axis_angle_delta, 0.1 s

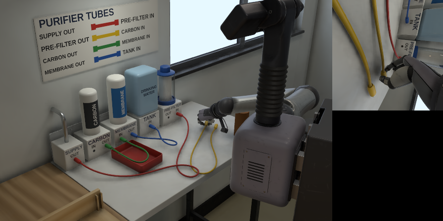R 426 -497 20, 16 -64 -75, 97 24 0, 2, tips 13 30 103, 16 51 104, 6 38 52, -8 36 47. Base. Camera -151 869 767, 45 -79 -42, -87 -49 -1

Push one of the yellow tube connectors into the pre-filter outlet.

position: 0.3 0.7 2.2; rotation: 0.02 0.02 1.00 8.9; gripper: 0.0; thumb: 0.3 1.1 -0.4; index: -0.1 -1.2 -0.5; middle: 0.0 0.0 0.0; ring: 0.0 0.1 0.0
base: 0.0 0.0 0.0
